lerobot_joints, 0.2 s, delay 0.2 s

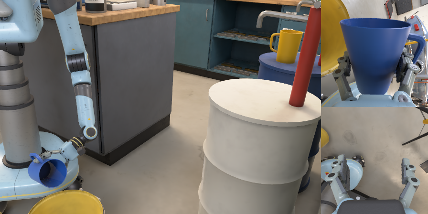R joints 28 29 97 31 -115 4, 485 -406 677, 0 0 -100, 0 -100 0, 104. L joints -6 8 53 -63 54 -75, 324 162 390, 63 -70 -33, -12 -51 85, 92. Torso joints 267. Camera 1313 406 1106, -89 18 -42, 18 98 3
{"right_j1.pos": 28.1, "right_j2.pos": 29.3, "right_j3.pos": 96.6, "right_j4.pos": 30.6, "right_j5.pos": -115.3, "right_j6.pos": 3.6, "right_grip.pos": 100, "left_j1.pos": -5.6, "left_j2.pos": 8.4, "left_j3.pos": 52.8, "left_j4.pos": -62.9, "left_j5.pos": 53.8, "left_j6.pos": -74.8, "left_grip.pos": 88, "t1.pos": 267.3}

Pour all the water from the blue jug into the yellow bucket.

{"right_j1.pos": 28.1, "right_j2.pos": 29.2, "right_j3.pos": 96.6, "right_j4.pos": 30.6, "right_j5.pos": -115.3, "right_j6.pos": 3.6, "right_grip.pos": 100, "left_j1.pos": -8.3, "left_j2.pos": 8.6, "left_j3.pos": 57.4, "left_j4.pos": -55.6, "left_j5.pos": 51.4, "left_j6.pos": -94.1, "left_grip.pos": 79, "t1.pos": 267.4}
